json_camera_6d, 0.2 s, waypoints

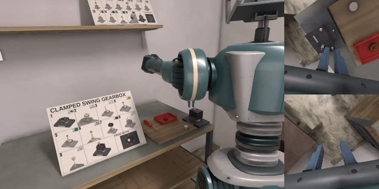R 636 23 964, 6 95 30, -100 4 5, 40. L 314 69 1095, 6 95 31, -98 0 19, 13. Base. Camera 530, -6 -95 -30
{"right": {"position": [0.636, 0.023, 0.964], "rotation": [-0.030, 0.298, -0.954, -0.998, 0.044, 0.046], "gripper": 0.040}, "left": {"position": [0.314, 0.069, 1.095], "rotation": [-0.185, 0.315, -0.931, -0.981, -0.001, 0.194], "gripper": 0.013}, "base": [0.000, 0.000, 0.000]}

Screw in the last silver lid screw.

{"right": {"position": [0.637, 0.023, 0.964], "rotation": [-0.031, 0.299, -0.954, -0.998, 0.044, 0.046], "gripper": 0.040}, "left": {"position": [0.317, 0.061, 1.094], "rotation": [0.221, 0.290, -0.931, -0.973, 0.121, -0.194], "gripper": 0.013}, "base": [0.000, 0.000, 0.000]}
